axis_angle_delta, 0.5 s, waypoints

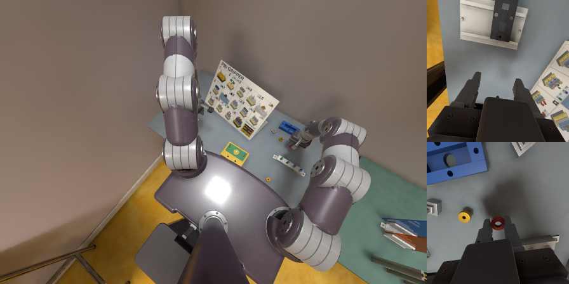R 538 -164 49, 1 0 -100, -2 -100 0, 26. L 325 379 148, 1 1 -100, 100 -1 1, 65. Base. Camera -8 33 917, 31 22 -92, 57 -82 0

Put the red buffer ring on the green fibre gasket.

right position: -12.1 13.3 6.2; rotation: 0.18 0.97 0.13 0.7; gripper: 0.0
left position: 0.0 0.1 0.0
base: 0.0 0.0 0.0
